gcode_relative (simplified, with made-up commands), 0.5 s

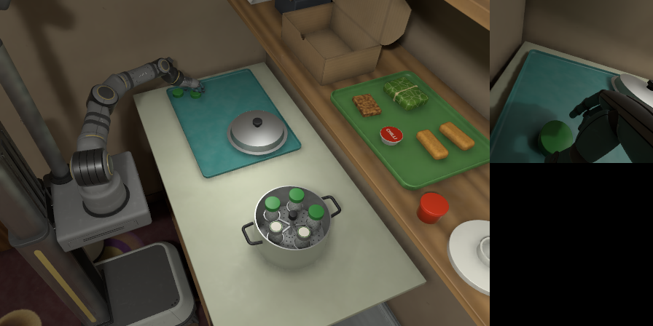R 504 464 835, 19 32 -93, 86 -51 0, 40, tips 13 3 105, 13 75 106, 5 37 62. Base. Camera 192 -879 1952, 24 60 -76, 93 -38 -1

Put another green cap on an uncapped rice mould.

G91 G1 X2.5 Y3.9 Z-11.3 A0.0 B0.0 C0.0 S33.2
M100 (thumb) -1.0 5.4 0.0
M100 (index) -0.6 -5.9 0.0
